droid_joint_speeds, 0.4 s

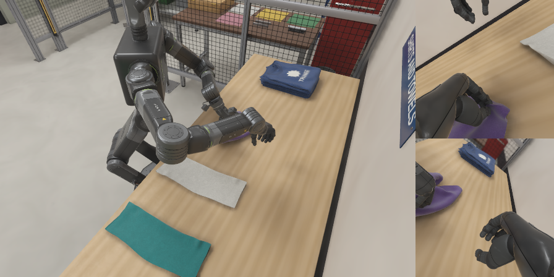R joints 92 70 -100 102 99 -45 -18, 474 -298 982, 0 0 -100, 71 70 0, 25, tips 15 26 124, 21 66 125, 4 67 125, -13 67 122, -28 70 109. L joints 49 9 -80 105 21 -77 65, 356 -133 869, -7 -13 -99, -89 45 0, 0, tips 11 -36 124, 22 -49 125, 4 -51 126, -13 -47 121, -28 -49 110. Torso joints 346. Base. Camera 232 -1028 1761, 3 69 -72, 100 -4 0

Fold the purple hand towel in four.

[0.00, 0.00, 0.00, 0.00, 0.00, 0.00, 0.00, 0.74, 0.000, 0.000, 0.000, 0.000, 0.000, 0.000, 0.000, 0.000, 0.000, 0.000, 0.000, 0.000, 0.000, 0.000, 0.000, -0.11, -0.15, -0.07, -0.15, -0.14, 0.06, 0.08, 1.00, 0.000, 0.000, 0.000, 0.000, 0.000, 0.000, 0.000, 0.000, 0.000, 0.000, 0.000, 0.000, 0.000, 0.000, 0.000, 0.000, 0.000, 0.000, 0.000]
